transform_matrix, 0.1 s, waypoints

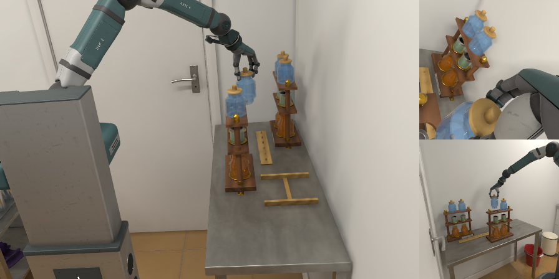R 471 -519 414, 0 0 -100, 61 -80 0, 45, tips 15 16 125, 24 76 126, 6 75 125. Base. Camera -968 -463 847, 90 6 -43, 3 -100 -9
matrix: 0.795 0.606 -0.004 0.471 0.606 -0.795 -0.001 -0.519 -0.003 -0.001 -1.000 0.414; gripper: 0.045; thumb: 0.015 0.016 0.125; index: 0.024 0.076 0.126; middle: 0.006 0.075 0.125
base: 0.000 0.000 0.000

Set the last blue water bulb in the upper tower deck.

matrix: 0.762 0.647 -0.003 0.487 0.647 -0.762 -0.002 -0.475 -0.004 0.000 -1.000 0.408; gripper: 0.031; thumb: 0.016 0.030 0.123; index: 0.023 0.070 0.125; middle: 0.006 0.069 0.123
base: -0.001 0.000 0.000
